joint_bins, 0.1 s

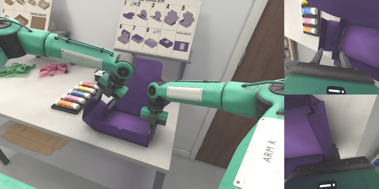R joints 107 28 -121 95 122 -78 55, 536 -139 22, -34 0 -94, -1 -100 0, 10. L joints 111 15 -106 95 101 -105 75, 551 81 140, 2 47 -88, -1 -88 -47, 58. Torso joints 479. Base. Camera 108 -194 521, 81 20 -55, 28 -96 7

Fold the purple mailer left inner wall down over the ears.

128 128 128 128 128 128 128 18 132 135 128 133 132 136 126 134 129 128 128 128
